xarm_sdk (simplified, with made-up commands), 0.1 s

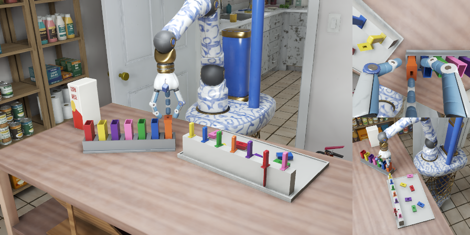R 501 78 1116, 5 4 -100, 10 -99 -3, 55, tips 0 -32 146, 27 16 146, -37 21 152. Base. Camera 1478 845 1611, -74 -55 -38, -59 81 -4
arm.set_servo_cartesian([500.9, 77.7, 1115.6, -178.1, -3.2, 5.5])
arm.set_gripper_position(326)
arm.move_thumb(0.0, -31.6, 146.3)
arm.move_index(27.0, 16.0, 146.1)
arm.move_middle(-37.0, 21.5, 151.8)
base.move(0.0, 0.0, 0.0)

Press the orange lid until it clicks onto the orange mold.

arm.set_servo_cartesian([485.4, 65.7, 1116.1, -179.1, -1.7, 5.6])
arm.set_gripper_position(299)
arm.move_thumb(0.0, -31.2, 146.2)
arm.move_index(27.0, 16.1, 146.1)
arm.move_middle(-29.3, 17.4, 147.7)
base.move(-0.2, -0.1, 0.0)
